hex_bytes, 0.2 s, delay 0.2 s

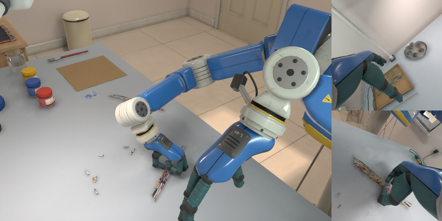R 20 696 656, 0 100 0, 92 0 -39, 13, tips 17 23 106, 18 59 108, 7 44 74. L 81 412 333, 0 100 0, 79 0 61, 96, tips 15 12 123, 21 -106 124, 4 -106 125. Camera 692, 1 59 81, 100 -1 0

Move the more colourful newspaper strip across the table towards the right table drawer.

800800800800800800E418008008008057EA7FF800800800800800800800800800000800800800800800800800800800
